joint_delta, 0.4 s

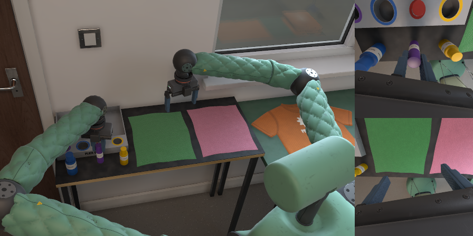R joints 96 31 -80 102 -83 102 -108, 746 -37 217, 0 0 -100, 0 -100 0, 110. L joints 117 52 -120 106 103 -77 19, 766 308 100, 0 0 -100, -49 -87 0, 25. Torso joints 520. Base. Camera -204 567 1188, 62 -39 -68, -48 -88 7

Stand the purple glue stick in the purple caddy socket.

R499500499499499499499500 L505494508403526466410490 T501 B500500500
